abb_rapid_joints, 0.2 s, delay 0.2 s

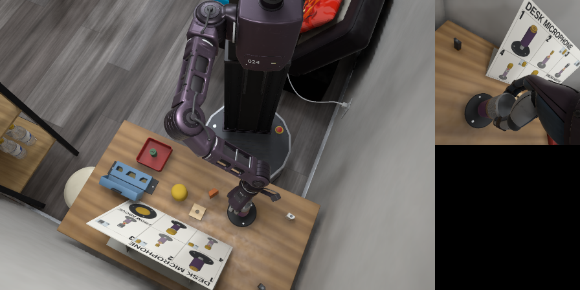R joints 90 13 -122 88 -110 73 -49, 510 -30 947, -16 16 -97, 67 -71 -22, 40, tips 13 11 104, 21 64 105, 5 64 105, -8 36 47, -19 35 43. Torso joints 785. Base. Camera 750 -81 2092, -36 -4 -93, -7 100 -2
MoveAbsJ [89.9,12.7,-121.8,87.9,-110.2,72.5,-49.4], vmax, fine, tool0;
g_MoveTo 40.5;
Set_thumb [12.8,11.0,104.5];
Set_index [20.7,64.1,105.0];
Set_middle [5.0,64.0,105.3];
Set_ring [-8.4,36.3,46.6];
Set_little [-18.6,35.2,42.8];
Set_torso [785.2];
Set_base [0.0,0.0,0.0];

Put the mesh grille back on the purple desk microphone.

MoveAbsJ [89.9,3.6,-125.9,70.6,-82.4,79.7,-12.0], vmax, fine, tool0;
g_MoveTo 25.7;
Set_thumb [13.8,29.9,101.5];
Set_index [19.1,55.0,103.5];
Set_middle [4.5,54.0,103.2];
Set_ring [-8.5,35.6,47.1];
Set_little [-18.0,34.5,43.5];
Set_torso [788.8];
Set_base [0.0,-0.1,0.0];
